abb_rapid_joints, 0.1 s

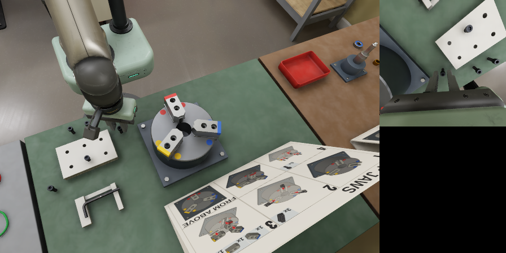R joints -20 6 -21 132 3 43 29, 382 -1 41, 0 0 -100, -54 -84 0, 22. Torso joints 430. Base. Camera 692 3 618, -36 27 -89, 45 89 9
MoveAbsJ [-19.8,5.6,-21.0,132.4,3.1,42.7,29.5], vmax, fine, tool0;
g_MoveTo 21.5;
Set_torso [430.0];
Set_base [0.0,0.0,0.0];

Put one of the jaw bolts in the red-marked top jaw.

g_MoveTo 0.0;
Set_base [0.0,0.1,0.0];
